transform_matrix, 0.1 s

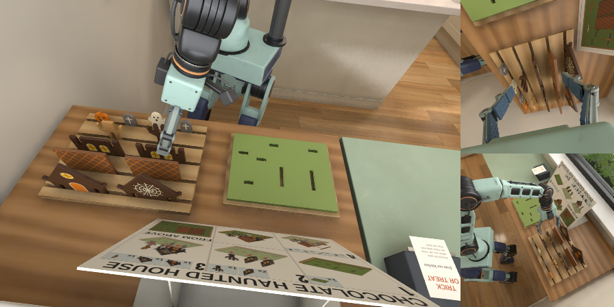R 504 84 138, 11 -31 -95, 93 36 -1, 115. Camera 772 340 545, -54 -21 -81, -45 89 7
matrix: -0.342 0.933 0.109 0.504 0.881 0.359 -0.307 0.084 -0.326 -0.009 -0.945 0.138; gripper: 0.115

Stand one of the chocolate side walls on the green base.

matrix: -0.340 0.933 0.115 0.509 0.883 0.359 -0.301 0.075 -0.322 -0.001 -0.947 0.112; gripper: 0.075
